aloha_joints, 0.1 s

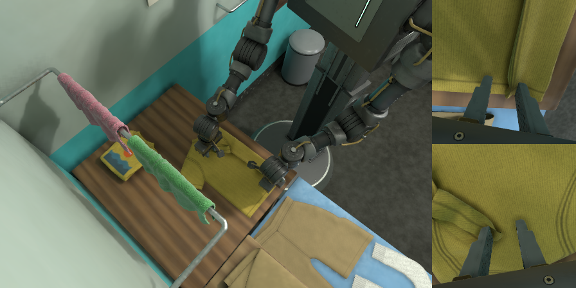R joints 26 -10 -19 49 -1 -79 -80, 524 -76 787, -4 -1 -100, 98 21 -5, 30. L joints 6 -4 -11 79 16 -98 -82, 402 178 789, -21 -4 -98, -95 -21 21, 30. Torso joints 930. Base. Camera 792 385 1882, -25 -39 -89, -82 58 -2
[0.111, -0.070, -0.188, 1.383, 0.275, -1.705, -1.431, 0.27, 0.457, -0.177, -0.338, 0.855, -0.010, -1.387, -1.393, 0.28, 0.930, 0.000, 0.000, 0.000]

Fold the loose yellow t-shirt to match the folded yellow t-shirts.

[0.118, -0.063, -0.197, 1.382, 0.274, -1.650, -1.422, 0.27, 0.483, -0.185, -0.336, 0.811, -0.013, -1.334, -1.392, 0.28, 0.930, 0.000, 0.000, 0.000]
